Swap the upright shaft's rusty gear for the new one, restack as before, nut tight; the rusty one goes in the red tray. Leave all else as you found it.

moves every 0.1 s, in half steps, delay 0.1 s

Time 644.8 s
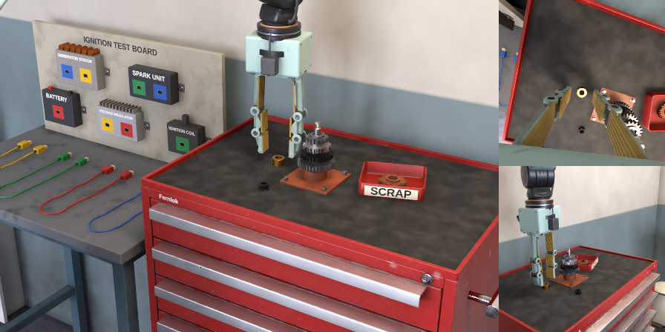C524 R513661636500600500592500460058e437501586

hold
R500516500500500500485
R500532500
R502536500
R502524500
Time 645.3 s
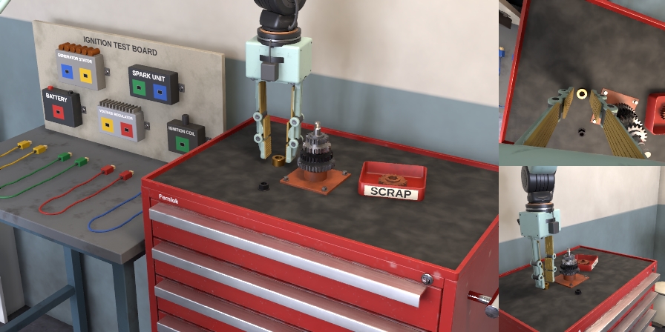C524 R513665636500600500592500460043e438503586

hold
R500504500
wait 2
R500500500500500500460
R500500500500500500460
R500500500500500500460
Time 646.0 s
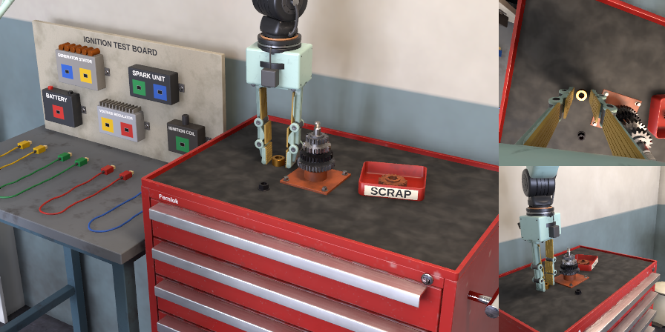C524 R513667636500600500592500460043e439504587

R500500500500500500461
hold
hold
R500498500
R500492500
R500480500
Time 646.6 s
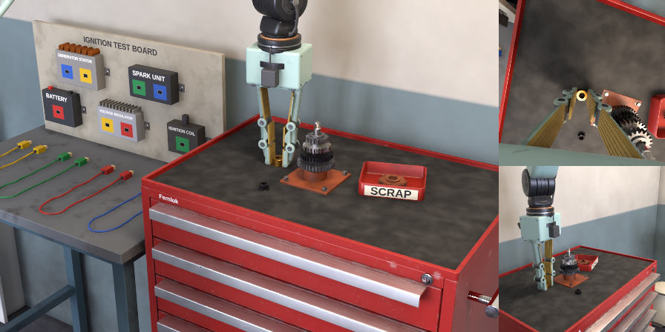C524 R513667636500600500592500460026e439504587

R500458498
R503434497
R507414492
R512406487
R520406479
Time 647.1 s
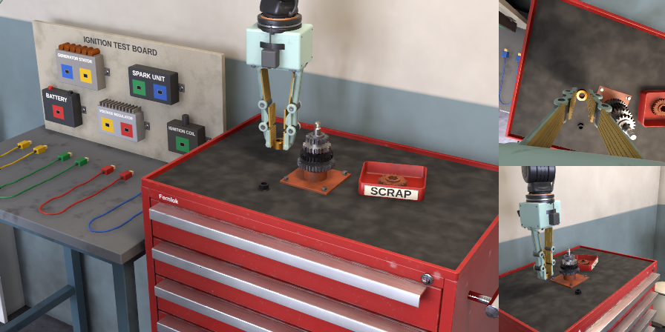C524 R514652635501600500592499460026e433497582

R530412471
R540424458
R550436448
R555460443
R555484443
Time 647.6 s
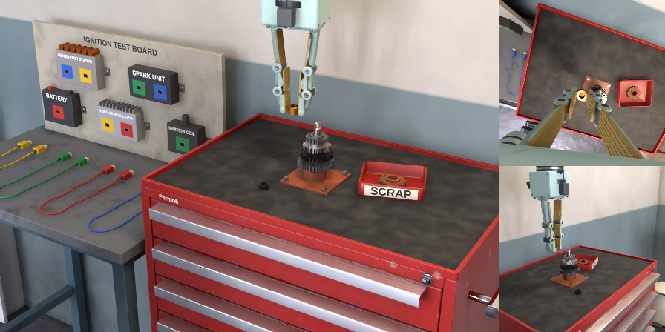C524 R522633627500600501592500460026e432493574

R545506455
R530516471
R515518486
R505516495
hold
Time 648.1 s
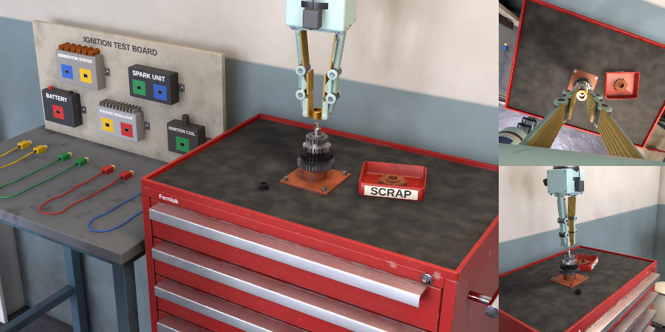C524 R532633617500600501592501460026e438495570

hold
hold
hold
hold
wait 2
R500502500
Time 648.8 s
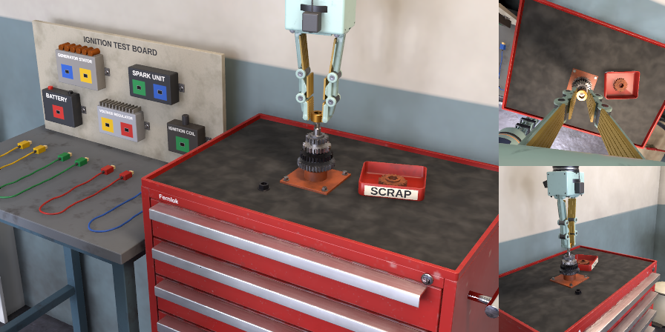C524 R532634617500600500592500460026e437495570

R500508500
R500520500
R500532500
R500534500
R500528500
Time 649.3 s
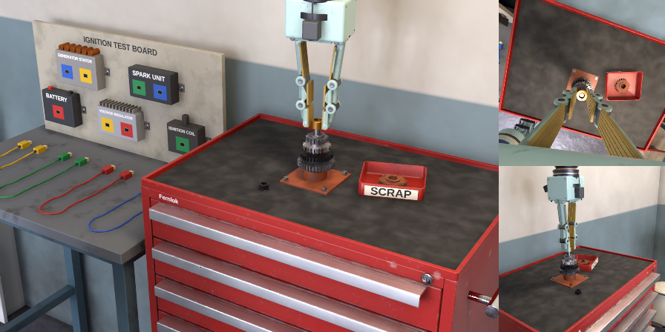C524 R532639617500600500592500460026e439497571

R500516500
hold
hold
R500500500500500500513
hold
hold
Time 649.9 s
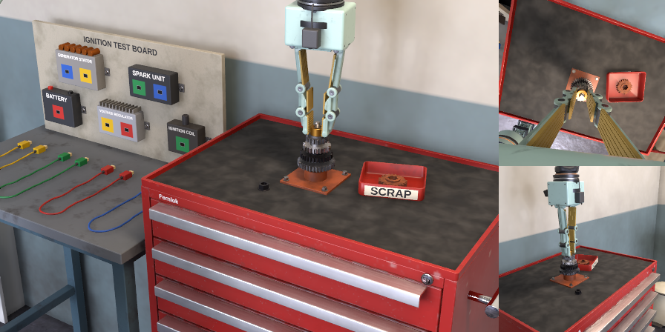C524 R532642617500600500592500460026e440498571

hold
hold
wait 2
R500490500
R500480500
R500466500
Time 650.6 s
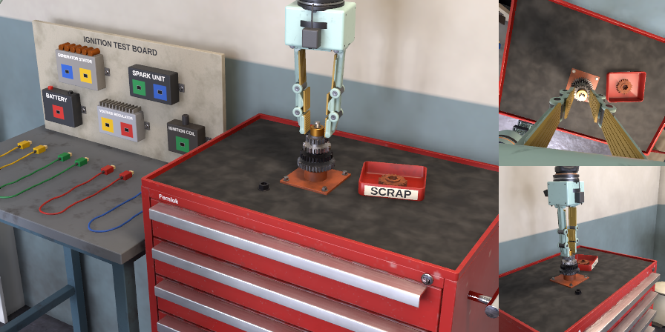C524 R532641617500600500592500460040e439497571

R498462498500498500500
R480460492500494502500
R457468483500492502500
R430494472500488500500
R411520467500484500500
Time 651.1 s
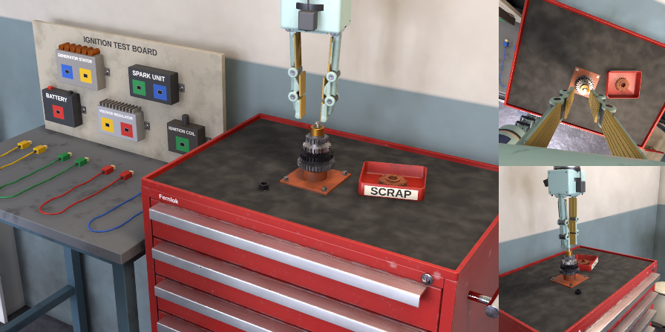C524 R528633615500600500593500463040e434492568

R408552465498482500500
R421572468498482502500
R441592476498482502500
R460596484498482502500
R476588493498486502500
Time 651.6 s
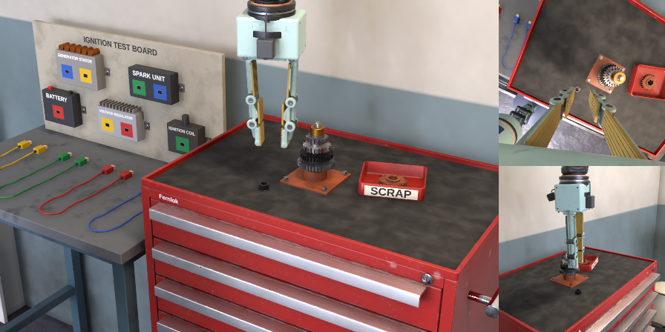C524 R507649607501600500598499479040e427487567

R489568496498490502500
R495540497
R500522500
hold
hold
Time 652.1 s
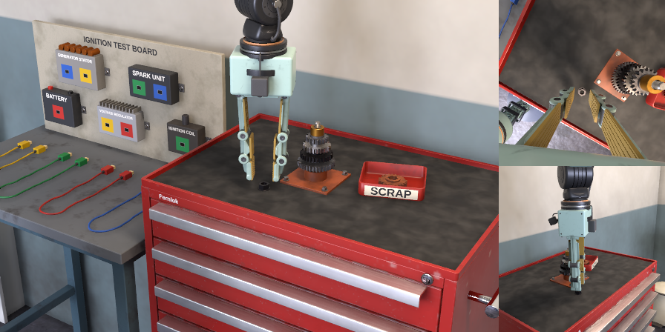C524 R504662606500600500599500485040e432491569

R500500500
hold
hold
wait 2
R500514500500500500492
R502526500
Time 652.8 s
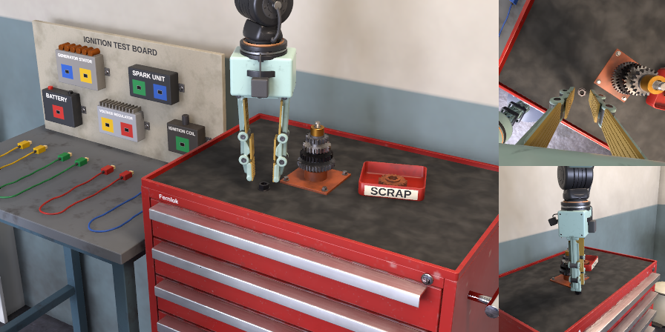C524 R504662606500600500599500485040e432491569

R502530500
R502520498
hold
hold
hold
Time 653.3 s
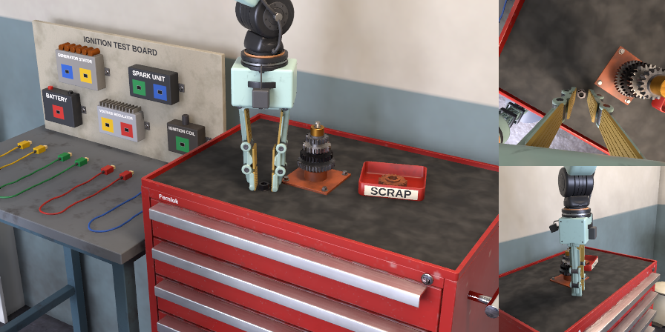C524 R505667606500600500599500485032e435494571

R500500500500498500468
hold
hold
hold
hold
hold
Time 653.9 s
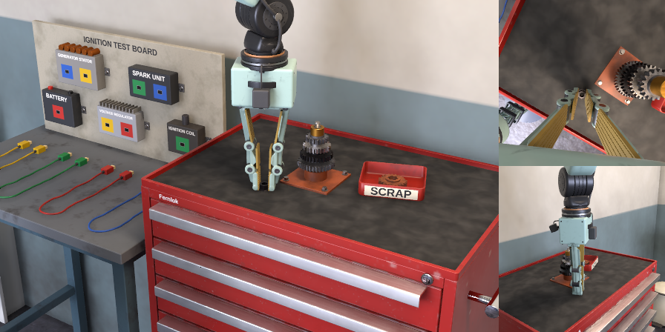C524 R505667606500600500599500486018e435494571

hold
R500492500
R500482500500496500500
R502458502500476500500
R505440503500454500500
R511426504500440500500
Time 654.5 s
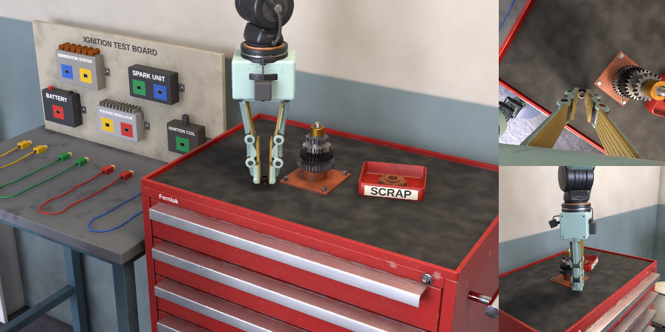C524 R505660606500600500600500503018e431490568

R518428506500436502500
R525430511500434502500
R534434513500434500500
R540438516500434500500
R547442518500436500500
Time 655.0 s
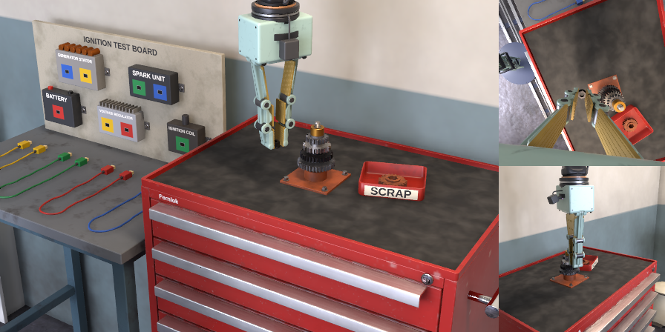C524 R511643608500600500585500553018e427487566

R554450523500436500500
R559456524500434500500
R563468525500436498500
R565482525500438498500
R554500521502446498500
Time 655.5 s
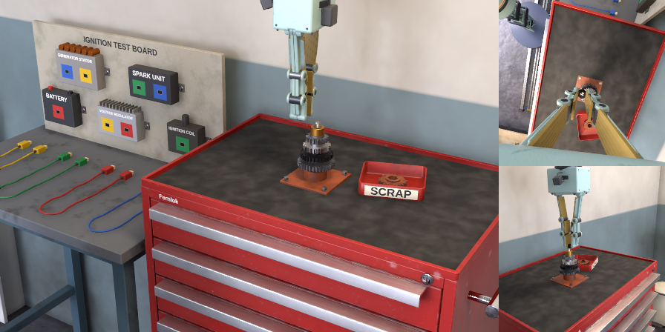C524 R527631615499600499536501593018e434492568

R538516514502458498500
R520520508502476498500
R507516503
hold
hold
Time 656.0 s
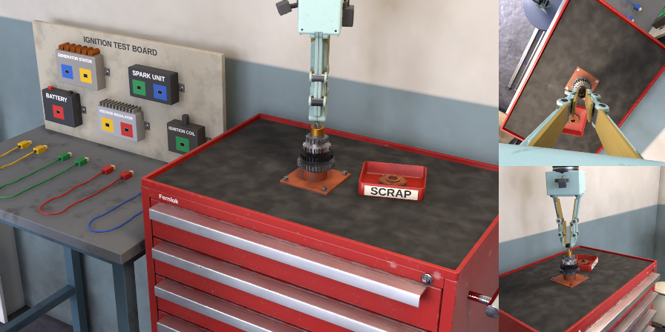C524 R532634616500600500517500599018e438496570

R500500500
hold
hold
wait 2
R500502500
R500506500
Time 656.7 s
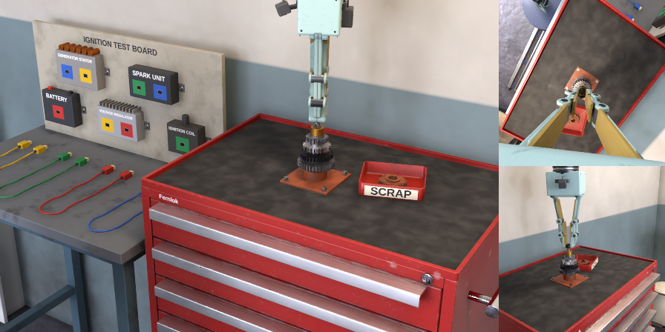C524 R532634616500600500517500599018e438495570

R500510500
R500512502
hold
R500504500
hold
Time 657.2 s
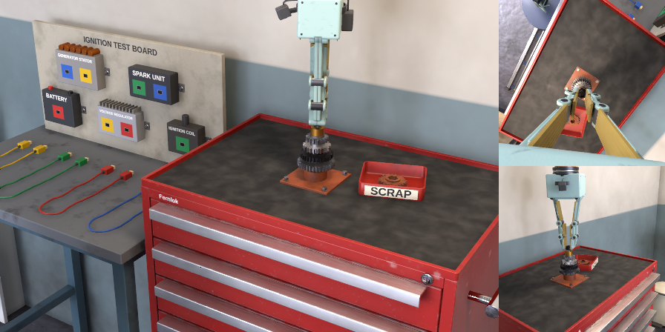C524 R532636617500600500517500599018e438496571

hold
R500504500500534500500
R500504500500570500500
R500504500500586500500
R500504500500588500500
R500504500500588500500
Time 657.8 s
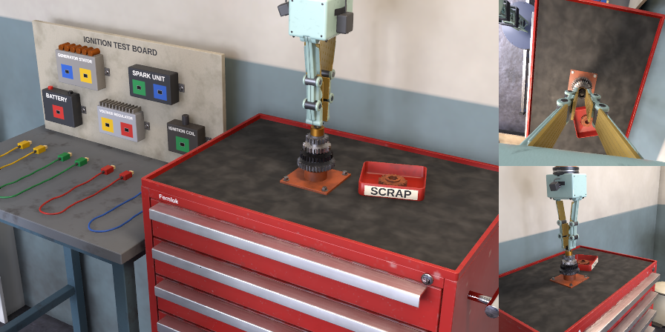C524 R532636616500600500565500576018e438496570

R500504500500588500500
R500504502500588500500
R500504502500588500500
R500504502500588500500
R500504502500588500500
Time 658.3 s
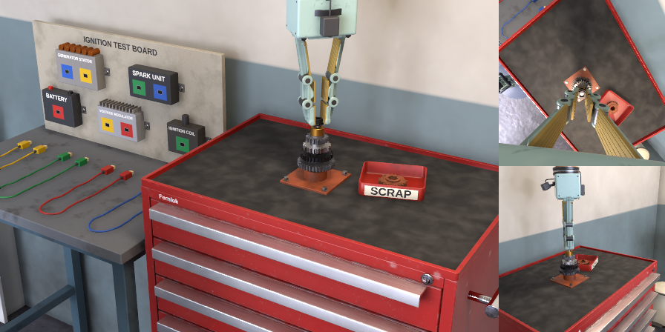C524 R532636616500600500599500515018e438496570

R502504502500586500500
R502504502500586500500
R502504502500588500500
R502504502500588500500
R502504502500588500500
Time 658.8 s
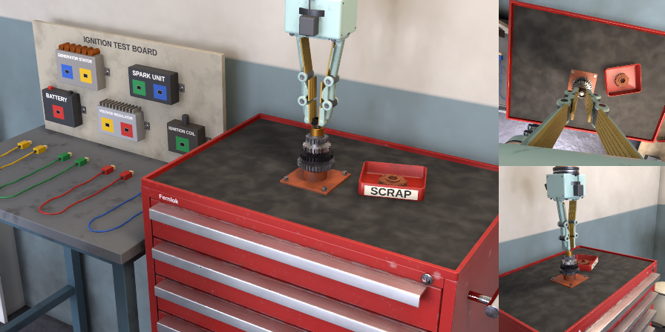C524 R532636616500600500581500442018e439496570

R502504502500588500500
R502504502500588500500
R502504502500588500500
R502504502500588500500
R502504502500588500500
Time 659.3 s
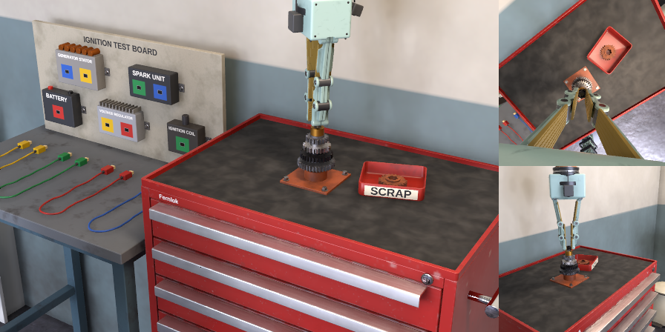C524 R532636617500600500517500401018e439496570

R502504500500588500500
R502504500500588500500
R502504500500588500500
R502504500500588500500
R502504500500588500500
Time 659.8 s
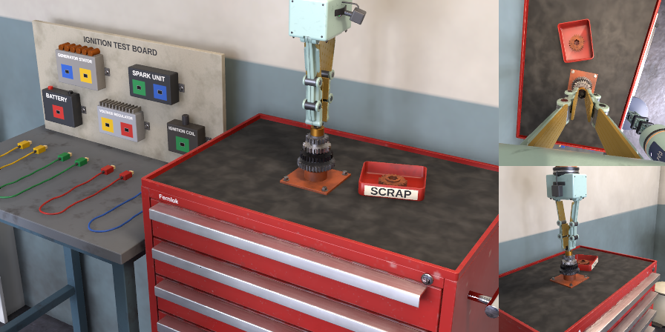C524 R532636617500600500436500423018e439496570

R502504500500586500500
R502504500500586500500
R502504500500588500500
R502504500500588500500
R502502500500588500500
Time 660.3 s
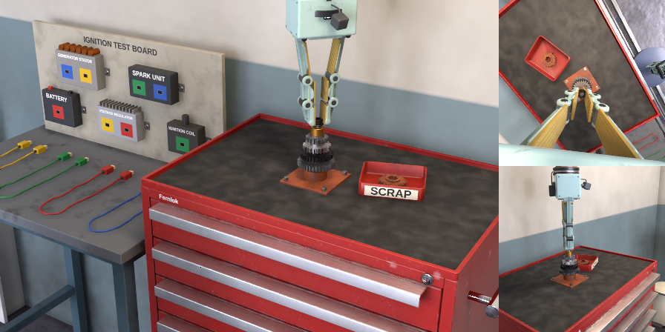C524 R532636617500600500401500490018e438496570

R502502500500588500500
R502502500500588500500
R502502500500586500500
R502502500500572500500
R500502500500538500500
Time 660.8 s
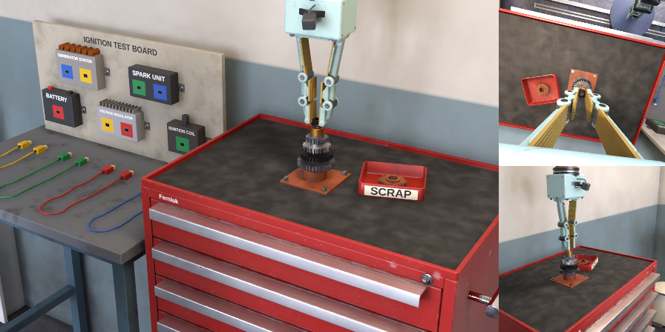C524 R532637617500600500417500556018e438496570

R500502500500512500500
hold
hold
R502502500500500500511
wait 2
R500502500
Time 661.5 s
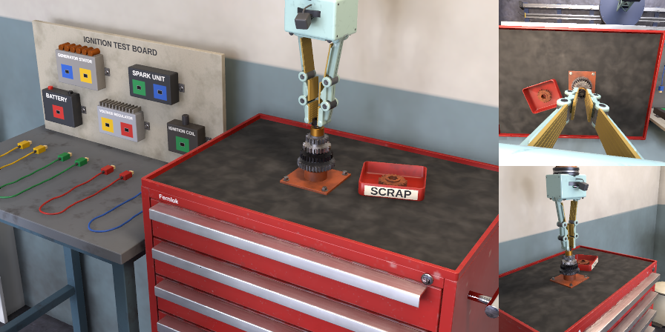C524 R532637617500600500423500564019e438496570

hold
hold
R500500500500484500500
R500500500500452500500
R500500500500424500500
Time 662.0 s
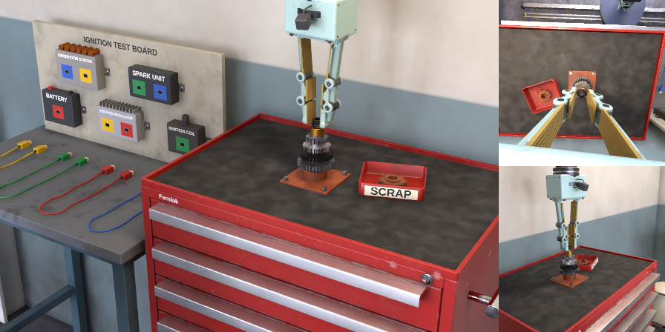C524 R532637617500600500418500558029e439496570

R500500500500414500500
R500500500500414500500
R500500500500414500500
R500500500500414500500
R500500498500414500500
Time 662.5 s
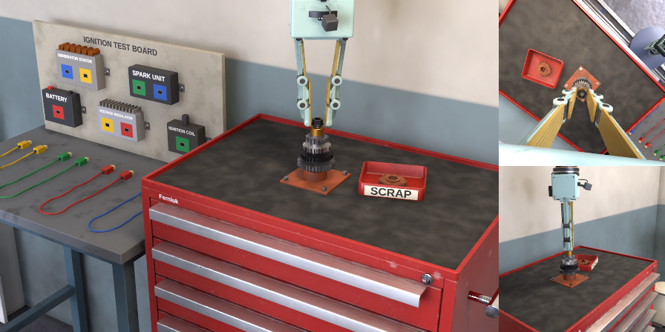C524 R532637617500600500400500493029e439496570

R500500498500414500500
R500500500500414500500
R500500502500414500500
R500500500500414500500
R500500500500414500500
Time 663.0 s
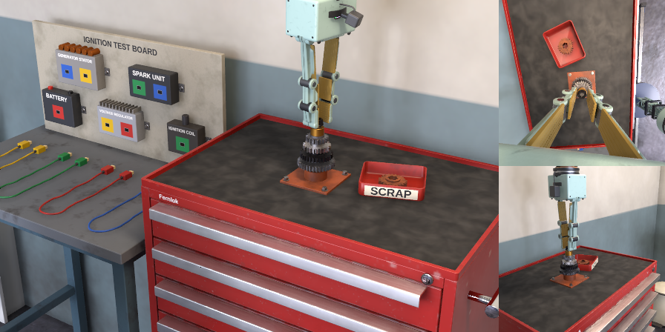C524 R532637617500600500434500425029e439496570

R500500500500414500500
R500500500500414500500
R500500500500414500500
R500498500500414498500
R500500500500414498500
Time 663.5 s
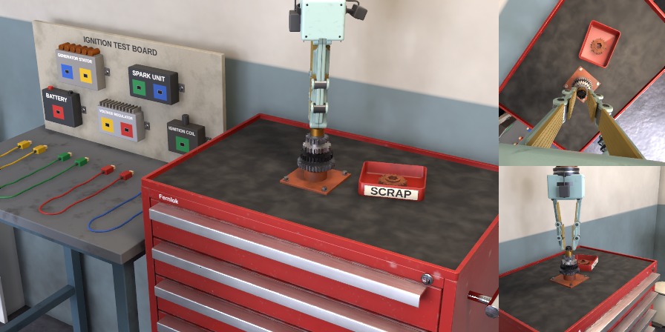C524 R532637616500600500506500400029e439496570

R500500500500414500500
R500500500500414500500
R500500500500414500500
R498498500500414500500
R500500500500414500500
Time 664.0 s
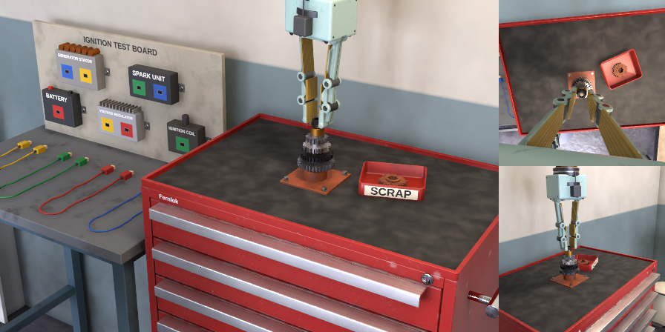C524 R532637617500600500575500433029e438496570

R500502500500414500500
R500500498500414500500
R500500500500414500500
R500500500500414500500
R500500500500414500500
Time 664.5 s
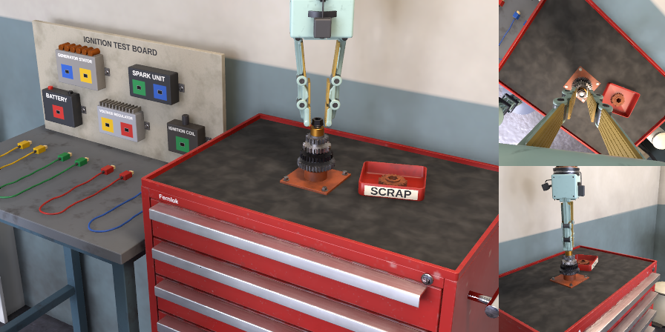C524 R532637616500600500600500505029e438496570

R500500500500414500500
R500500500500414500500
R500498500500414500500
R502500500500414500500
R500500500500414500500
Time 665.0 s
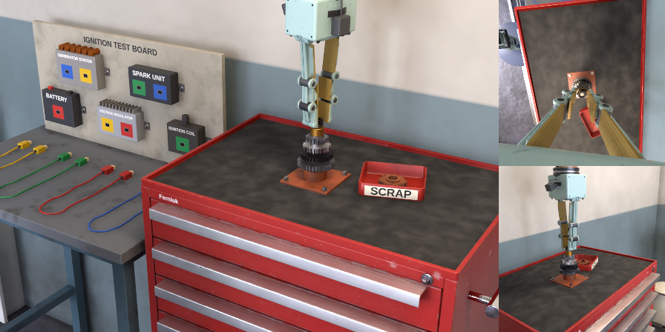C524 R532637616500600500568500574029e439496570

R500500500500416500500
R500500500500442500500
R500500500500474500500
R500500500
hold
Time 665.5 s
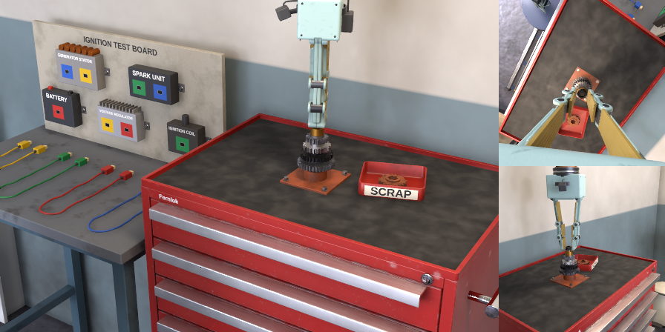C524 R532637616500600500516500599029e439496571

R500500500500502498471
hold
hold
hold
R500500500500502502500
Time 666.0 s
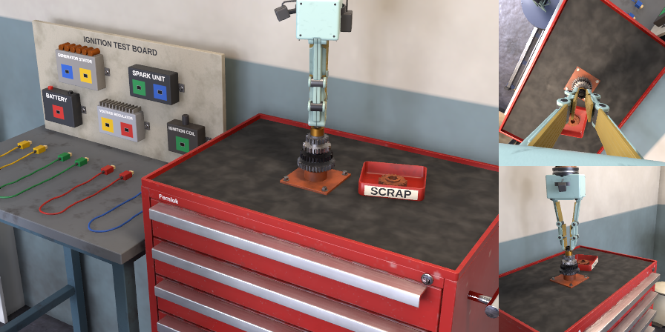C524 R532637617500600500517500599018e438496571

R500500500500528500500
R500500500500562500500
R500500500500582500500
R502500500500586500500
R500500500500586500500
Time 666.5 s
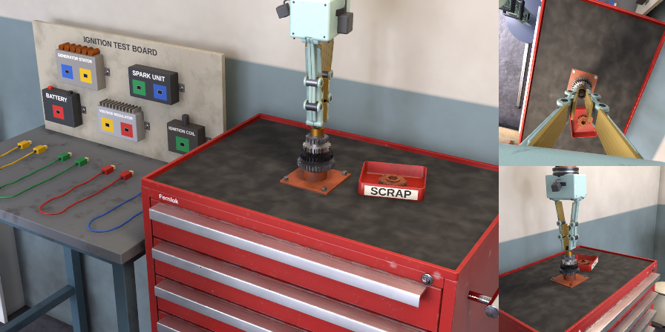C524 R532637617500600500551500586018e438496571

R500500500500586500500
R500500500500586500500
R500500500500586500500
R500500500500588500500
R500500500500586500500
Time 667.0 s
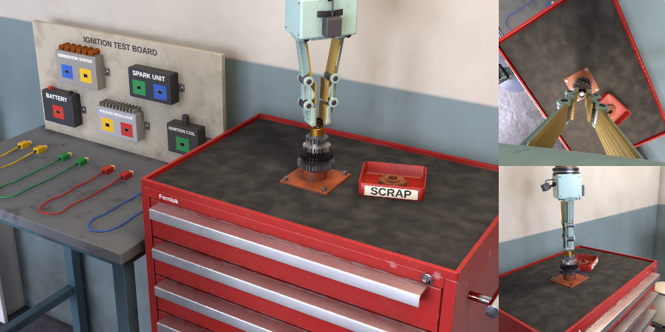C524 R532637617500600500597500526018e439496571

R500500500500586500500
R500500500500586500500
R500500500500586500500
R500500500500586500500
R500500500500586500500
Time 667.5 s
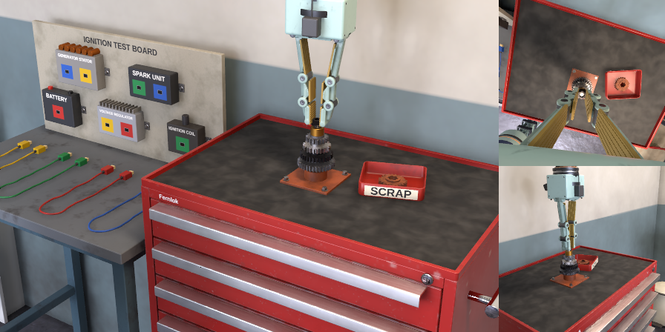C524 R532637617500600500583500444018e439496570

R500500500500588500500
R500500500500586500500
R500500500500586500500
R500500500500586500500
R500500500500586500500
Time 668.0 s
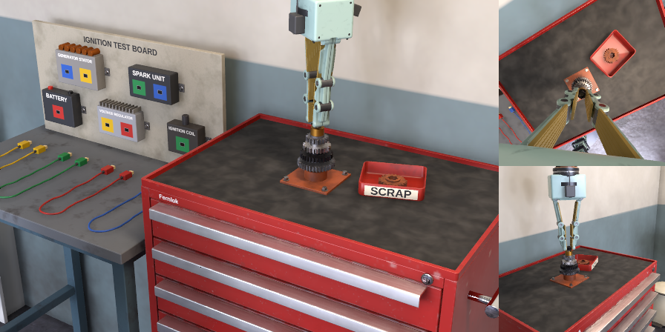C524 R532637617500600500519500402018e439496570

R500500500500586500500
R500500500500586500500
R500500500500586500500
R500500500500586500500
R500500500500586500500
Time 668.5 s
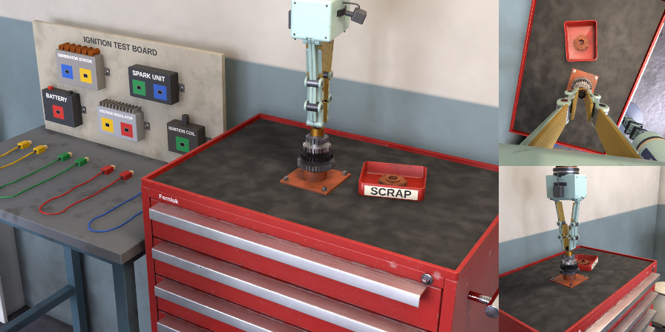C524 R532637617500600500445500416018e439496570

R500500500500586500500
R500500500500586500500
R500500500500586500500
R500500500500588500500
R500500500500588500500
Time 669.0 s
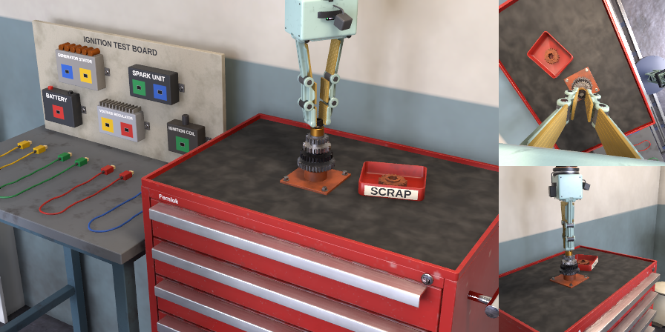C524 R532637617500600500404500471018e439496570

R500500500500586500500
R500500500500586500500
R500500500500586500500
R500500500500576500500
R500500500500544500500
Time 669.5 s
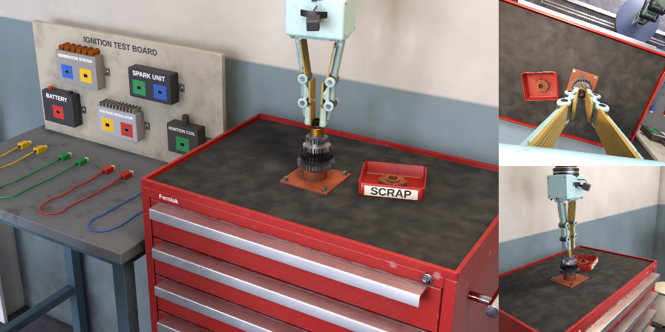C524 R532637617500600500416500554018e438496570

hold
R500500500500502500500
hold
hold
R500500500500500500511
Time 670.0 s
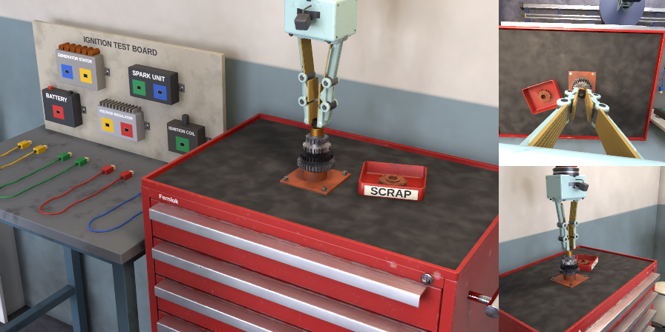C524 R532637617500600500423500564018e439496571

hold
hold
hold
R500500500500490500500
R500500500500458500500
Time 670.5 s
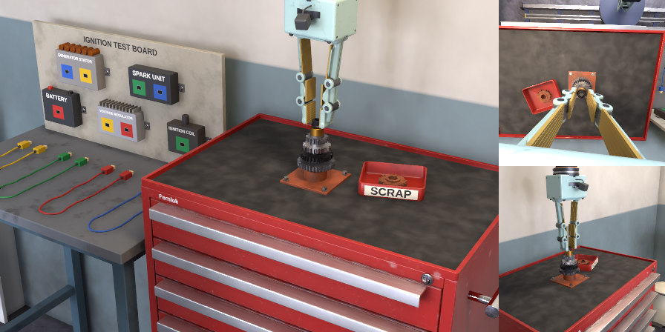C524 R532637617500600500423500564029e439496571

R500500500500428500500
R500500500500416500500
R500498500500414500500
R500498500500414500500
R500500500500412500500
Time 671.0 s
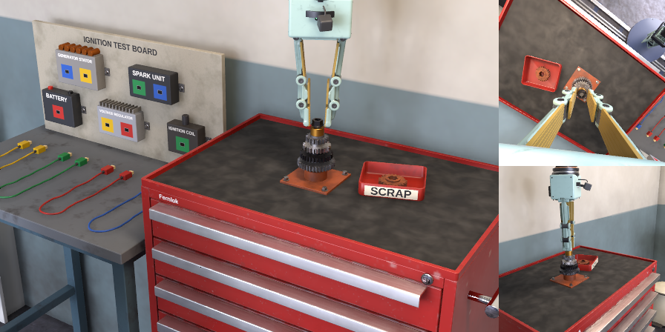C524 R532637617500600500400500496029e438496570

R500502500500414500500
R500500500500414500500
R500500500500414500500
R500500500500414500500
R500500500500414500500
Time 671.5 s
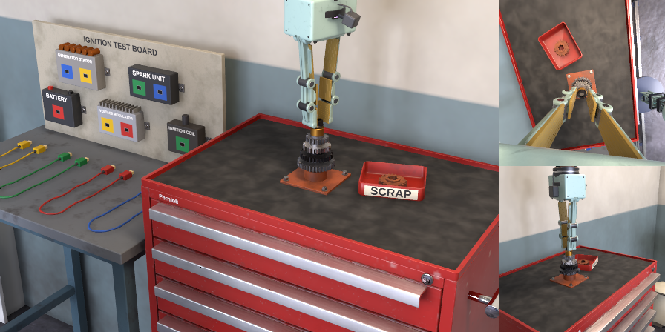C524 R532637617500600500426500432029e438496570

R500500500500414500500
R500500500500414500500
R500500500500414500500
R500500500500414500500
R500500500500414500500
